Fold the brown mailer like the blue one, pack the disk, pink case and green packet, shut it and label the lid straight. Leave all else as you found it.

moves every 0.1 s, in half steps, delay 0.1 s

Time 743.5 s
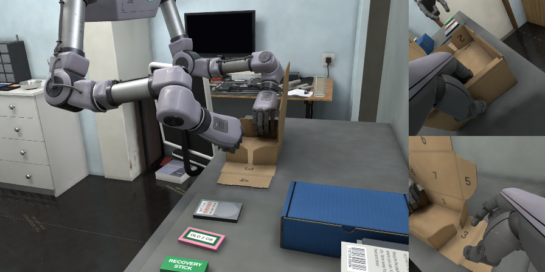C520 R514585468504579561600498496021t515521624i523571626m505544574r489540566l473537559e415547475 L549606549498600495539506592007t515464624i521442625m505443625r489445622l471446609e487552596

R483506482467492499500 L500494502i500499500m500499500r500499500l500498500
R483506482467492499500 L500470502500502500500t500502500i500497500m500497500r500497500l499497500
R481508483467492499500 L500444502t500507500i501493500m500493500r499492500l498492500
R483508484467490499500 L500434500500502500500t500511500i501489500m500491500r499493499l498489500
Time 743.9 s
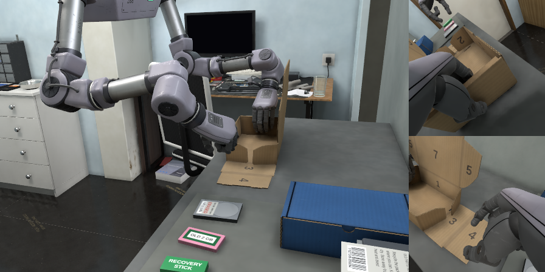C520 R511587463502591541600497502021t515521624i523571626m505544574r489540566l473537559e412547476 L549600549498600495541505591014t515467624i522438625m505439625r488441622l470442609e487552595

R483508484467490499500 L498436498498502502500t500497500i500501500m500502500r500504500l500501500
R483508484467492499500 L491450491487496506500i500503500m500504500r500505500
R483506484467492499500 L483464484475492510500t500493500m500505500r500505500l501505500
R481508485469492499500 L475478480468488513500t500494500i500504500m500505500r500505500l501505500
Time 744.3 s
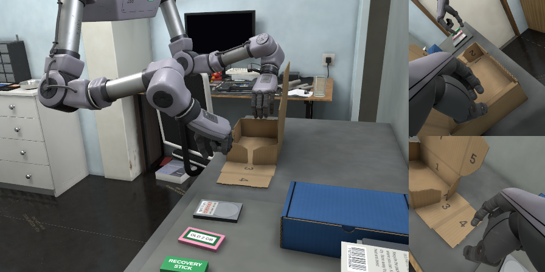C520 R507588459501598517600498510021t515521624i523571626m505544574r489540566l473537559e409549480 L547589547495599486538515591012t515465624i522437625m505440625r488443622l470442609e486552597

R483508484469492499500 L470486476462486514500t500495500r500505500l501505500
R481508485467492499500 L468488475460484514500t500495500i500504500m500505500r500505500l501505500
R484506486469492499500 L470490476462486514500t500495500i500504500m500505500
R491504491480496501500 L481494485475490510500t500496500i500504500m500505500
